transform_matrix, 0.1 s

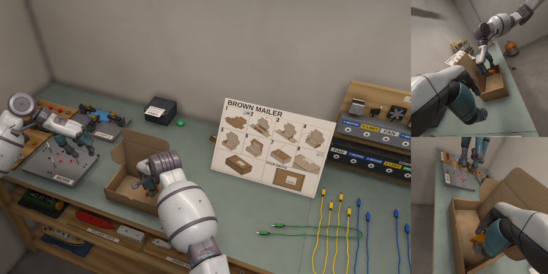R 812 -8 72, 0 0 -100, 62 79 -1, 19, tips 22 37 153, 30 77 154, 5 76 155. L 801 254 156, 8 -23 -97, -33 91 -24, 24, tips 21 -27 153, 22 -89 154, 8 -54 93. Base. Camera 195 -451 1009, 69 26 -68, 38 -92 3
right matrix: -0.788 0.616 -0.005 0.812 0.616 0.788 -0.005 -0.008 0.001 -0.007 -1.000 0.072; gripper: 0.019; thumb: 0.022 0.037 0.153; index: 0.030 0.077 0.154; middle: 0.005 0.076 0.155
left matrix: -0.942 -0.328 0.075 0.801 -0.336 0.912 -0.233 0.254 0.007 -0.245 -0.970 0.156; gripper: 0.024; thumb: 0.021 -0.027 0.153; index: 0.022 -0.089 0.154; middle: 0.008 -0.054 0.093
base: 0.000 0.000 0.000

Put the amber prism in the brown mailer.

right matrix: -0.787 0.616 0.000 0.812 0.616 0.787 -0.005 -0.008 -0.003 -0.004 -1.000 0.044; gripper: 0.004; thumb: 0.022 0.049 0.150; index: 0.030 0.071 0.152; middle: 0.006 0.069 0.152
left matrix: -0.942 -0.328 0.075 0.801 -0.336 0.912 -0.233 0.254 0.008 -0.245 -0.970 0.156; thumb: 0.022 -0.027 0.153; middle: 0.009 -0.054 0.093
